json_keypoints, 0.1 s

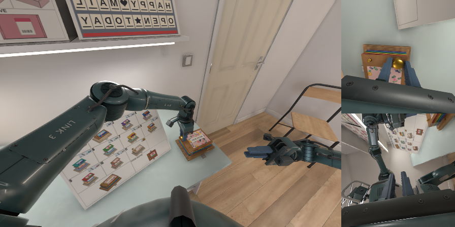R 359 -261 196, -11 99 2, 1 2 -100, 16. L 521 -35 69, -2 0 -100, 94 34 -2, 29. Base. Head 4 39. Camera 115 6 557, 78 5 -63, 7 -100 0
{"right": {"points": [372.1, -379.8, 194.0, 359.2, -260.9, 214.1, 359.5, -260.2, 178.3]}, "left": {"points": [524.2, -35.4, 189.0, 544.2, -26.6, 68.5, 498.3, -43.1, 69.5]}, "base": [0.0, 0.0, 0.000], "head": [0.068, 0.681]}

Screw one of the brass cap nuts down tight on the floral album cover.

{"right": {"points": [372.2, -379.9, 194.1, 359.3, -260.9, 214.2, 359.6, -260.2, 178.4]}, "left": {"points": [523.5, -35.6, 188.8, 543.5, -26.3, 68.4, 497.6, -42.8, 69.4]}, "base": [-0.1, 0.2, 0.000], "head": [0.068, 0.678]}
